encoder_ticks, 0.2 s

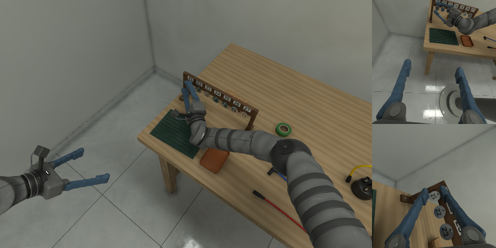R joints 75 1 -123 56 -9 -64 -99, 800 55 112, 97 25 0, 7 -30 95, 31. L joints 34 106 -65 131 127 -13 137, 415 349 155, 59 -52 -62, -63 -77 5, 124. Camera 132 42 829, 56 1 -83, 3 -100 0
2897,2058,653,2687,1943,1325,924,31,2436,3251,1313,3543,3497,1901,3607,124

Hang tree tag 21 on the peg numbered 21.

2896,2058,652,2685,1942,1325,925,46,2436,3251,1313,3543,3497,1901,3607,124
